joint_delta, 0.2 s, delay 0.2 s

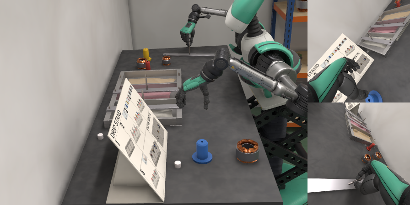R joints 102 112 -83 85 126 -85 -75, 340 -589 77, 1 0 -100, 66 75 0, 0, tips 16 38 123, 16 56 125, 7 45 63, -10 43 56, -22 42 51. L joints 128 103 -82 111 107 -84 -14, 419 431 198, 0 0 -100, -90 44 -1, 71, tips 15 -4 125, 21 -90 126, 4 -90 126, -13 -90 122, -27 -92 108. Torso joints 148. Base. Camera 539 1632 845, 2 -89 -46, -100 1 -7

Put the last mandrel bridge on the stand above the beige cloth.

R500500510500499492506500t501508497i502492497m500500500r500500500l500500500 L500500500500500500499499t500500500i500500500m500500500r500500500l500500500 B500500500
